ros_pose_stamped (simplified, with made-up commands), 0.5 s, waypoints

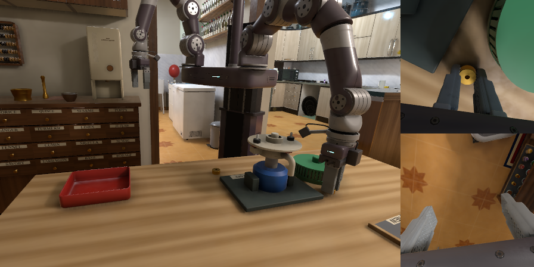R 321 -259 226, 0 0 -100, 0 100 0, 94. L 252 587 22, 0 -1 -100, -99 11 0, 23. Base. Camera 873 717 305, -68 -68 -27, -72 70 3
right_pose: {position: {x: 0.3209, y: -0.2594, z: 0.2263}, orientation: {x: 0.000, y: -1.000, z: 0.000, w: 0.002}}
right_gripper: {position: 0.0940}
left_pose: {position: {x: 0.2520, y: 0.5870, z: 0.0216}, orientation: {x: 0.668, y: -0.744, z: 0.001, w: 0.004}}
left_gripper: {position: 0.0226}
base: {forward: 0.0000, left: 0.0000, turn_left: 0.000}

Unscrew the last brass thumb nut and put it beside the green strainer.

right_pose: {position: {x: 0.3210, y: -0.2600, z: 0.2261}, orientation: {x: 0.000, y: -1.000, z: 0.000, w: 0.000}}
left_pose: {position: {x: 0.2522, y: 0.5867, z: 0.0172}, orientation: {x: 0.669, y: -0.744, z: -0.001, w: 0.001}}
left_gripper: {position: 0.0000}
base: {forward: -0.0002, left: -0.0003, turn_left: -0.001}
